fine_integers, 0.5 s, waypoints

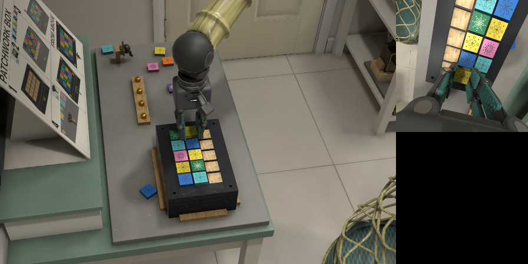R 737 90 919, 0 0 -100, 95 32 0, 30. Camera 612 1012 1916, 8 -67 -74, -99 -15 3
73697,9010,91931,18314,25522,-13,2967

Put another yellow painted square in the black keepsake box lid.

73664,9020,91856,18311,25516,-14,4467
